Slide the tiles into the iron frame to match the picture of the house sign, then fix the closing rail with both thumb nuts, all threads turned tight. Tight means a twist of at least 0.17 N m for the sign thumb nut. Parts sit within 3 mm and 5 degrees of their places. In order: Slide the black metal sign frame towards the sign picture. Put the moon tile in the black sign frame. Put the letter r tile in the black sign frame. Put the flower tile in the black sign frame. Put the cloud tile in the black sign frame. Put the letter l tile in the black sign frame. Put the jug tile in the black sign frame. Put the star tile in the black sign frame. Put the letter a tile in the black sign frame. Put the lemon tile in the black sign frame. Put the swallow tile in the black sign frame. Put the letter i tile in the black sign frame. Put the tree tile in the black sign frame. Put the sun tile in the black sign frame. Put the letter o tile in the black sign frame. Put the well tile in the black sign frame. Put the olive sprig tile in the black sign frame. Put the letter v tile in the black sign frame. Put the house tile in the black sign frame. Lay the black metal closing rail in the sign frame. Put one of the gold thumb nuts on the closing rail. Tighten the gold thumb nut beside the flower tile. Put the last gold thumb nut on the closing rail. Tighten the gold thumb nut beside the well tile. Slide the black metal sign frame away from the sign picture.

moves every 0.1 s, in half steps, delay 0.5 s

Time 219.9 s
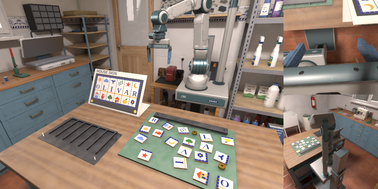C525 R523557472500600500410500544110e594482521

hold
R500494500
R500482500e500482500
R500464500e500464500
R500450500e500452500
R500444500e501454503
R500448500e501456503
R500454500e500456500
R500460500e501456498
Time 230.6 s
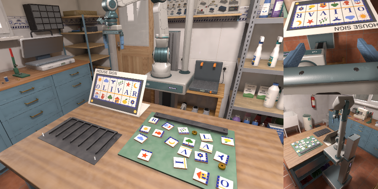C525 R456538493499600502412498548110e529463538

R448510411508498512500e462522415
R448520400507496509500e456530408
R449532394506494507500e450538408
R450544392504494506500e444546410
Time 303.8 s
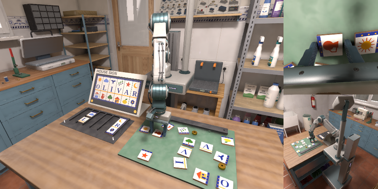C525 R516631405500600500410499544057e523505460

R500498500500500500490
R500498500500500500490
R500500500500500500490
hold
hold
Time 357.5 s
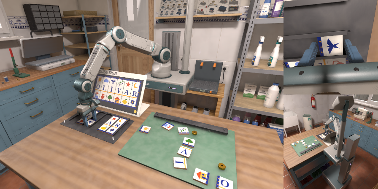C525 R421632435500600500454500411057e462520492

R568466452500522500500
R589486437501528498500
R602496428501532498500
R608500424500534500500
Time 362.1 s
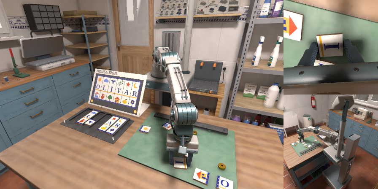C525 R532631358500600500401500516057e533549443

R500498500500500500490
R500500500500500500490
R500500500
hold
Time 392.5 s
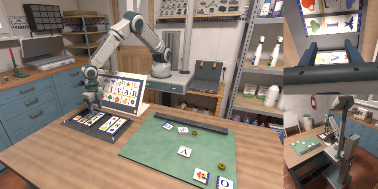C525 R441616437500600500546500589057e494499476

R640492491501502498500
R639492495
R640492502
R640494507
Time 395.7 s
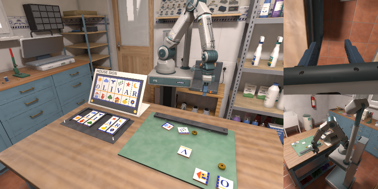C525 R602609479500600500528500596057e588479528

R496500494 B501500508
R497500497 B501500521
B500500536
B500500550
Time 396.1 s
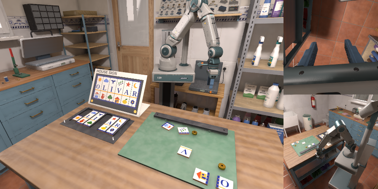C525 R617609500500600500516500599057e597479547

R502500501 B500500558
B500500566
R501500503 B500500572
R501500503500498500500 B500500579
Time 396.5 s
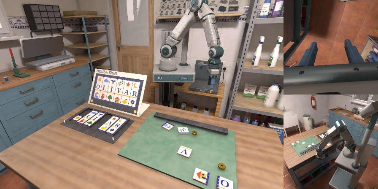C525 R622609503500600500510500599057e599479549

B500500583
B500500586
B500500587
B500500587
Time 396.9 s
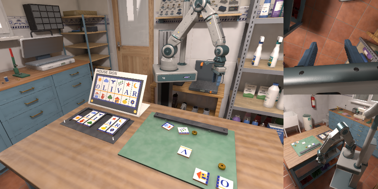C525 R636609515500600500494500600057e607479557

B500500584
B500500580
B500500574
B500499566
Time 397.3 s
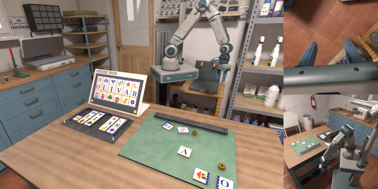C525 R653609535500600500471500596057e614479569

B500499557
B500499547
B500499537
R499500497 B500499525
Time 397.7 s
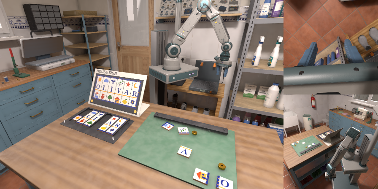C525 R664609558500600500450500587057e619479583

B500499513
R499500497500502500500 B505500507
B517500511
R501500498 B534500523
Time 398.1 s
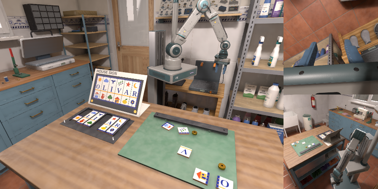C525 R668609573500600500438500579057e620479591

B549501535
B557502543
R502500501 B558502544
B552502539
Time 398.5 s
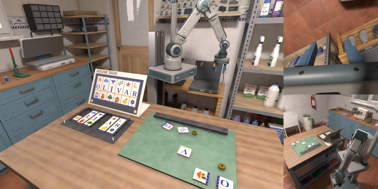C525 R671609574500600500436500577057e622479591

B541501531
B525501520
B510501507
R496498500 B502500495
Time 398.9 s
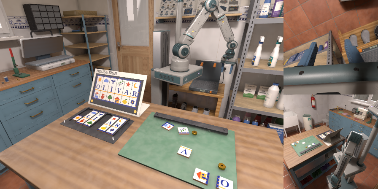C525 R686609570500600500430500571057e636479582

B502500483
B506500472
B509500464
R501500498 B511500458
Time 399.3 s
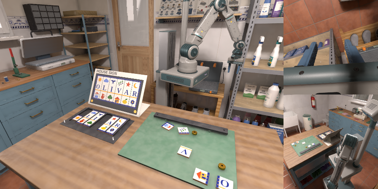C525 R695609569500600500425500566057e644479578

B512500452
B514500445
B516500438
R499500497 B518499432
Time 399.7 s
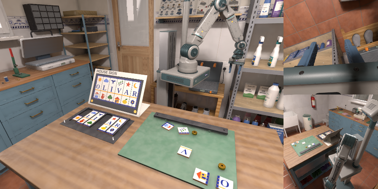C525 R696609560500600500429500571057e646479573

B519499426
B520499422
B521499418
B522499414
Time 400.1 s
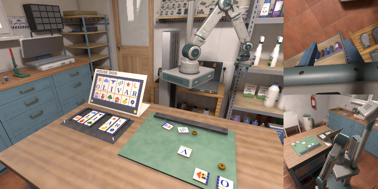C525 R697609540500600500440500580057e649479559

B523498411
B523498409
B523498408
R498500499 B523498409
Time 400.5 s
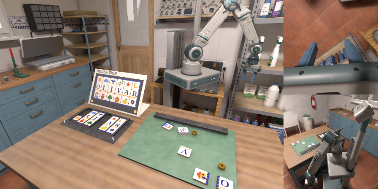C525 R693609510500600500459500591057e651479539

B524498410
B523498412
B522498414
B521498418
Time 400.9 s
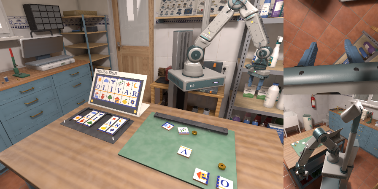C525 R679609474500600500486500599057e647479517

B521498422
B519499428
B518499433
B516499439
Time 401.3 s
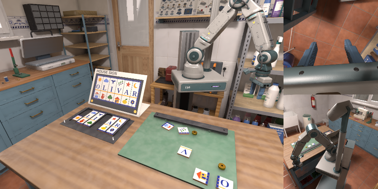C525 R658609446500600500510500599057e638479495

R502500501 B514499445
B512499452
B510499461
B508499469
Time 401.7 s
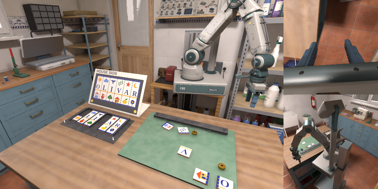C525 R637609428500600500530500595057e626479480

B506499477
R501498503 B504500485
R504498502
hold
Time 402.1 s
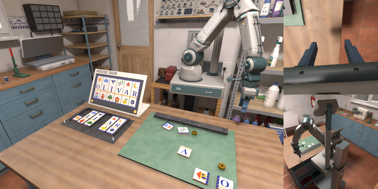C525 R622609419500600500542500591057e617479470

R502500501
hold
hold
R491500485
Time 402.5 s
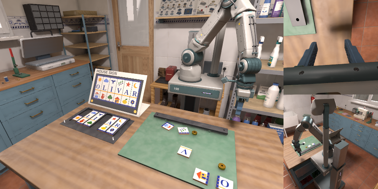C525 R618609417500600500545500589057e614479468

R477504467
R456508434500502500500
R440510410
R429512390500502500500
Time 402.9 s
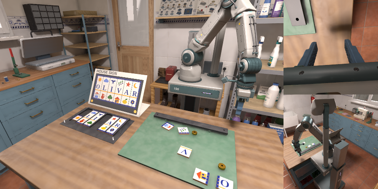C525 R618609417500600500545500589057e614479468

R423512383500502500500
R421514383
R421512383498502499500
R423512383498502499500
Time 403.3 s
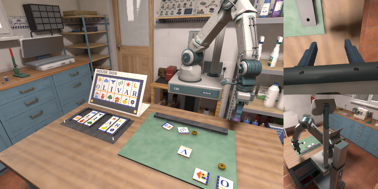C525 R609610403500600500546500589057e612483460

R423512383
R423514383498502499500
R423514383
R424514386497504501500
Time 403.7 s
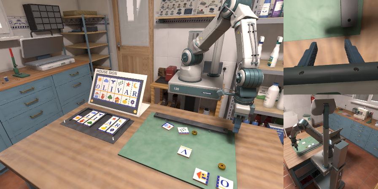C525 R594613379500600501547499588057e605494445

R427514389
R437516402
R447522419
R467530449498502499500
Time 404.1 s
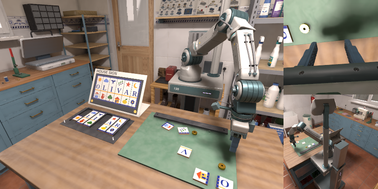C525 R579616355500600501548499588057e596511431

R483534473
R496526490
R499516497
R500508500500500500500
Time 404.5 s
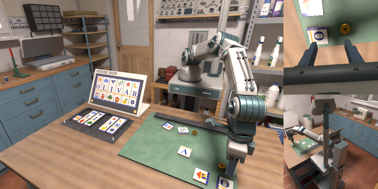C525 R568619338500600500549500587057e584534420

hold
hold
hold
R500508500
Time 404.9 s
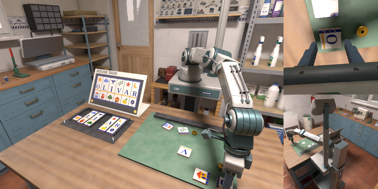C525 R565624335500600500550500587057e581543418

R498518499
R497526501
R497526501
R499520502
R500516500
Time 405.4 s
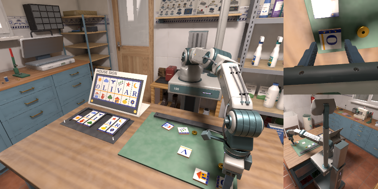C525 R565625335500600500550500587057e581544418

R500510500
hold
R500500500
hold
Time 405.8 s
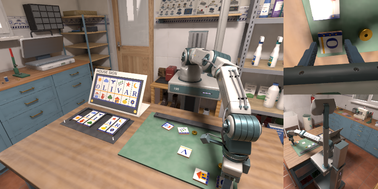C525 R565629335500600500550500587057e580547418

hold
R500500500500500500460
R500500500500500500460
R500500500500500500460
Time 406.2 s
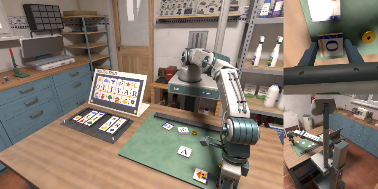C525 R565631335500600500550500587057e580548418

R500500500500500500490
R500500500500500500490
R500500500500500500490
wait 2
R499490502
R499476502
R498456506
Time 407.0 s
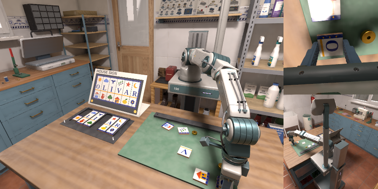C525 R565631335500600500550500587049e580549418

R493440517
R481438535
R469454563500498500500
R457476588
R449490607
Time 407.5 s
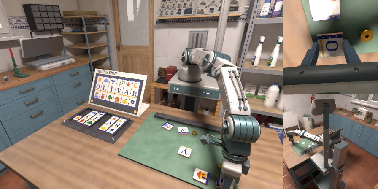C525 R565626335500600500550500587049e581545418

R443496615502498501500
R444498620
R444498620502498501500
R442498619
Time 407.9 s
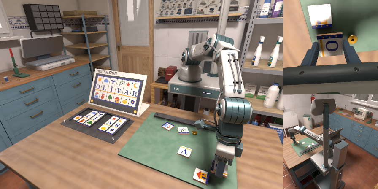C525 R559618346500600499549500587049e582524423

R442498619
R442498619502498501500
R442498619
R442496619
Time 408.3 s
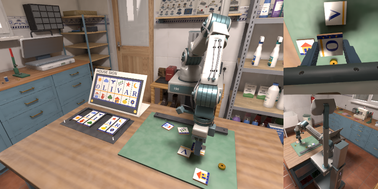C525 R547617372500600500548500588049e578506433

R442496619
R443498617500498500500
R447498610
R455498598
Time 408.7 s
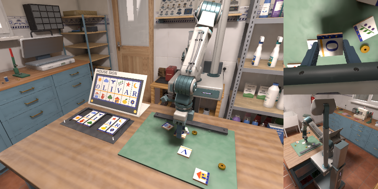C525 R536617393500600500547500588049e571495442

R465498574
R476500548
R486500529503498499500
R491500516
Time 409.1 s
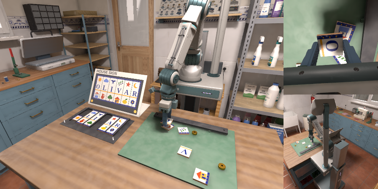C525 R525617416500600499546501589049e562487453

R496498509
R498500504
hold
hold
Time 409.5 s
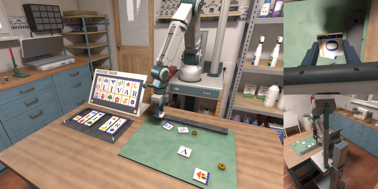C525 R519617427500600500546500589049e557485458

hold
R499498497 B499500499
R499498493 B497500497
R499500491 B496500495
R498500488 B495500493
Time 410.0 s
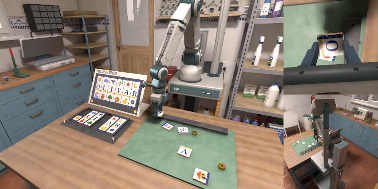C525 R519617428500600500545500589049e557485458

R498500484500498500500 B493500492
R500500480 B491500491
R501500477499496502500 B490500489
R501500472 B490500488
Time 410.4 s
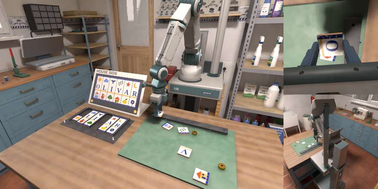C525 R518616429500600500546500589049e557485458

R502500468498496499500 B489500487
R504500465498496499500 B487500486
R505498463500494500500 B486500485
R504500460500494500500 B485500484
